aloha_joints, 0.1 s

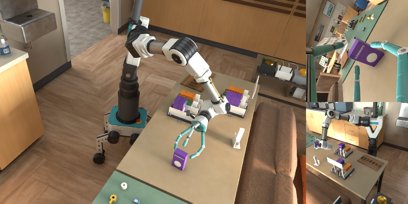R joints -44 135 0 89 -105 96 147, 363 -721 892, -45 -87 -22, 10 19 -98, 78, tips 0 -45 200, 40 23 200, -39 23 200. Torso joints 236. Base. Camera 211 -1506 1781, -1 78 -63, 99 8 8
[-0.776, 2.362, -0.001, 1.558, -1.838, 1.669, 2.573, 0.45, 0.000, -0.045, 0.200, 0.040, 0.023, 0.200, -0.039, 0.023, 0.200, 0.236, 0.000, 0.000, 0.000]

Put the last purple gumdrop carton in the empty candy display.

[-0.545, 2.279, -0.054, 1.616, -1.820, 1.605, 2.455, 0.44, 0.000, -0.045, 0.200, 0.039, 0.023, 0.199, -0.039, 0.022, 0.200, 0.236, 0.000, 0.000, 0.000]
